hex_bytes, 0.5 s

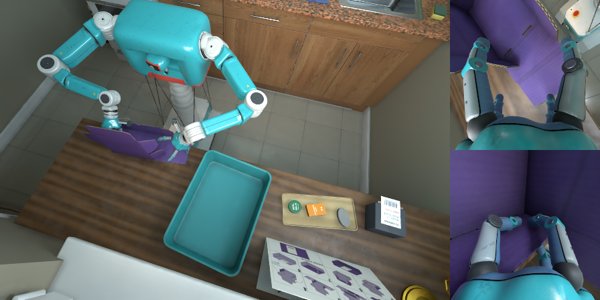R -541 952 471, -11 69 -71, -74 -53 -40, 14, tips 0 -16 121, 14 0 121, 0 11 120, -9 0 120. L -237 922 440, -58 81 11, 19 1 98, 126, tips 0 73 123, 72 0 123, 0 -73 123, -73 0 123. Base. Camera 991, 1 91 41, 100 -1 0

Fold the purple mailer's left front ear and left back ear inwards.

800800800800800800FFF8008008008008008008007F37FF8008007FF7D590381286A7D97403CD8007388096E9800809800923808905800808800800800
